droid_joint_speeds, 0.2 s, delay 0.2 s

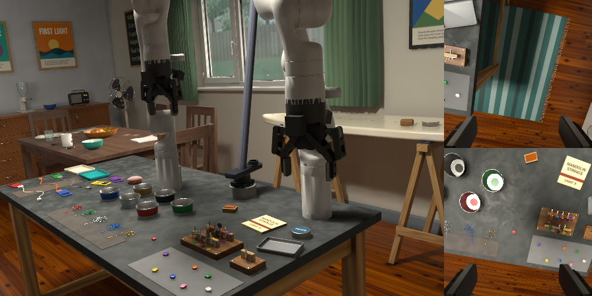R joints 46 20 0 69 0 91 133, 376 6 376, 0 0 -100, 0 100 0, 85. L joints -1 29 39 78 -18 79 -140, 509 534 281, 0 0 -100, 0 100 0, 85. Camera 1246 913 511, -76 -61 -20, -61 79 -8

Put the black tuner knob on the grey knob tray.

[0.01, 0.03, 0.02, 0.17, 0.04, -0.18, -0.13, 0.15, 0.17, -0.15, -0.10, 0.35, 0.11, -0.25, 0.27, 0.17]
